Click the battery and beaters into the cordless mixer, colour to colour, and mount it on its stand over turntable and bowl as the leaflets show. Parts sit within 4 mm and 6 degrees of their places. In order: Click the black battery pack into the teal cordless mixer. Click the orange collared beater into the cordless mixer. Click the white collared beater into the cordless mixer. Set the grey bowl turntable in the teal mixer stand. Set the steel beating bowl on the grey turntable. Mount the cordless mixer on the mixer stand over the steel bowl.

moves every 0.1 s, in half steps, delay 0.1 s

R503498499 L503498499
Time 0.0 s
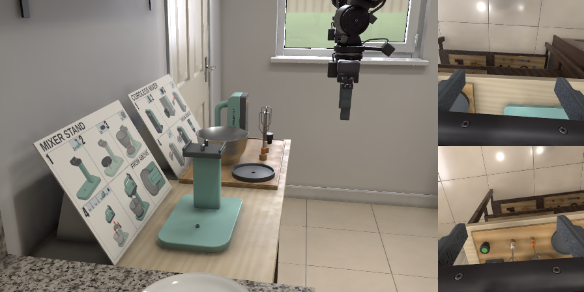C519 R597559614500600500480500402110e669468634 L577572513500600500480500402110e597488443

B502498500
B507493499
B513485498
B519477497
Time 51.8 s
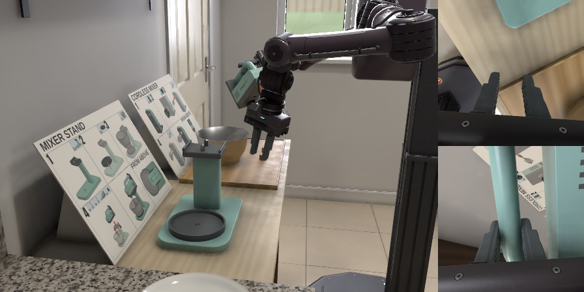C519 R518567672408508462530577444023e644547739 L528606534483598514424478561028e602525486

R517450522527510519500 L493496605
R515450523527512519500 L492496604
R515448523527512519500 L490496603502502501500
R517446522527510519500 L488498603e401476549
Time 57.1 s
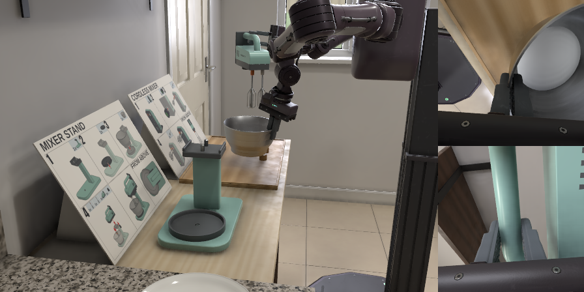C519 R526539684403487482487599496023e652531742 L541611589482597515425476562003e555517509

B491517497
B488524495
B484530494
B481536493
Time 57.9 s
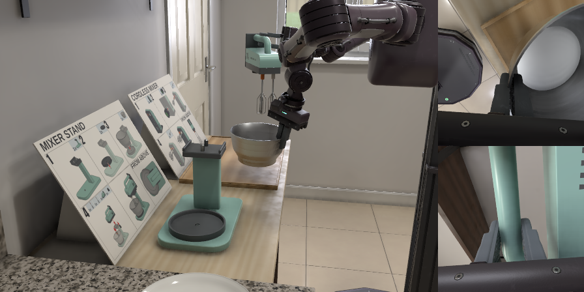C519 R535539658402486486487599496023e662532714 L546611563482597515428476565003e558517485

B471558489
B470560488
B469561488
B468562488
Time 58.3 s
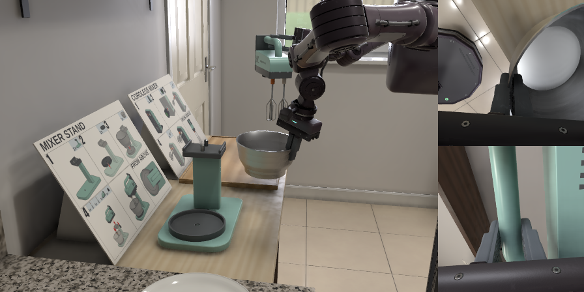C519 R543539633401487490487599497023e671532685 L550611537483597516430476568003e559517460

B468562488
B469561488
B470559488
B471556488
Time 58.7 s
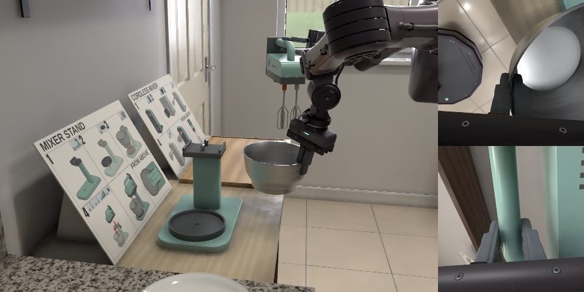C519 R550539606401487493487599498023e680531654 L553611510483597517433476570003e559517433

B473553489
B475549490
B477544491
B480539492
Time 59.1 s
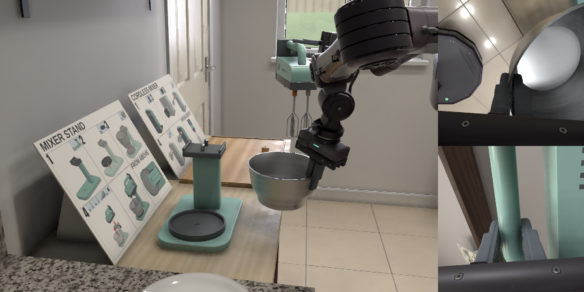C519 R555539584401487497487599498023e687532626 L555611488484597518435476572003e558517409

B483534494
B486527495
B489520496
B493514497
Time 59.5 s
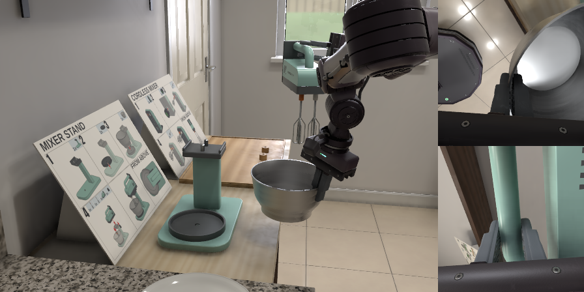C519 R557539570401487498487599498023e691532608 L556611474484597518437476573003e558517394

B497507498
R505496504502500501500
hold
hold
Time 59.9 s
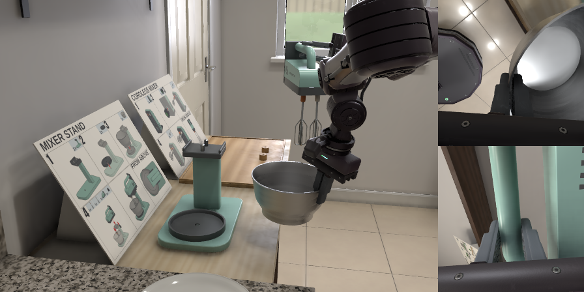C519 R558539568401487499487599499023e692531604 L556611472484597518437476574003e557517391

R504494495 L503496497
hold
hold
hold
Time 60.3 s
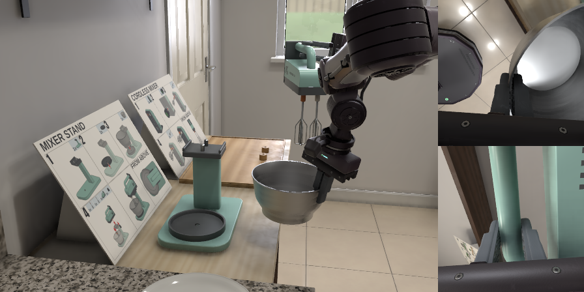C519 R558539568401487499487599499023e692531604 L556611472484597518437476574003e557517391

hold
R500496496 L498498499
R485496477502498501500 L480496496500498500500
R468494455500494500500 L457496494500496500500
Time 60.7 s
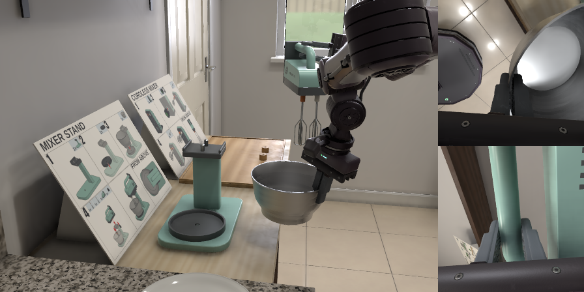C519 R557539567401487499487599499023e692532604 L555611472485597518437477574003e557517391

R450494435500492500500 L432496493500492500500
R438494422502490501500 L415498493500490500500
R434494416500488500500 L409496492500492500500
R435494412501488498500 L409496492499492502500
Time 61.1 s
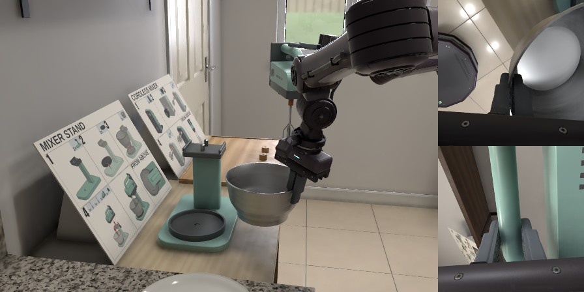C519 R545539553401487492487599498023e680550602 L539611471485598515432479570003e557517391

R439494414503488499500e403556468 L410494493499490502500e485490528
R440494417502488501500e404544465 L412494494498490499500
R440494418500490500500e406536461 L414494494498492499500
R441494421501490498500 L420496495499492502500
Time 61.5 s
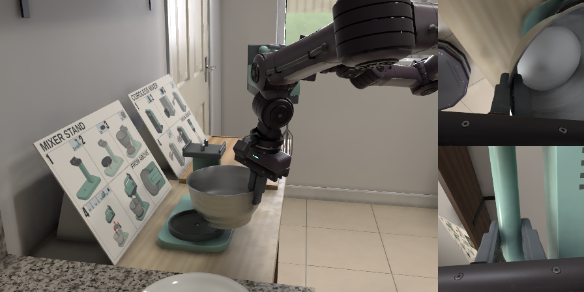C519 R528539533402488483488599497023e654566592 L516611469486598512427482566003e554515397

R456494438501492498500 L438494495499494502500
R473496455500494500500 L461494495499496502500
R492494477 L483494500
hold
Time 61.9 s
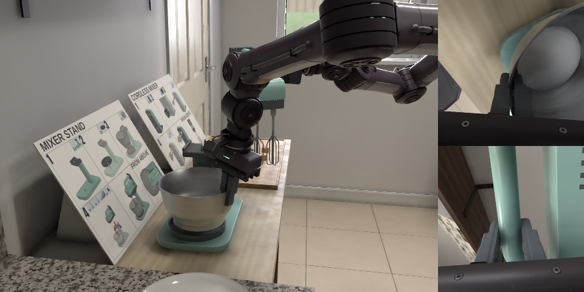C519 R520539522403488479489599496023e644568586 L506611468486598511425482563003e552515401

hold
hold
hold
hold
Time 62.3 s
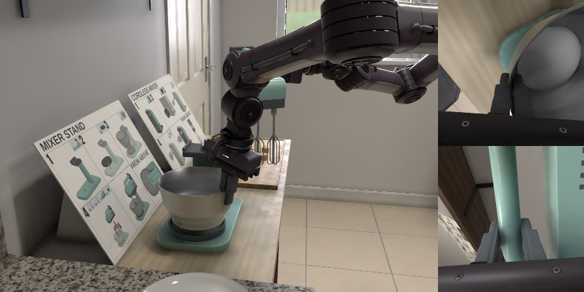C519 R520539522403488479489599496023e644568586 L506611468486598511425482563003e552515401

L500508515
L499518530
L501518526502500501500
L501514513
